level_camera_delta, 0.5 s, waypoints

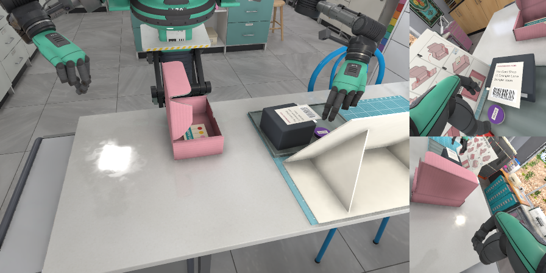R -297 333 559, -1 100 -7, 89 -2 -45, 0, tips 15 43 119, 19 49 124, 7 46 123, -10 43 56, -22 41 51. L 368 421 615, 0 100 0, 49 0 87, 66, tips 15 -6 124, 24 -88 125, 7 -87 125, -10 -40 66, -21 -39 59. Base. Camera 1284, 1 65 76, 100 -2 0

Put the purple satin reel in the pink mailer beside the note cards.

R500500500500500500503t500490502i506503502m498505503r499500501l501500500 L501552505500471500501t499500500i500499500m500500501r499500500l500500501 B500500500
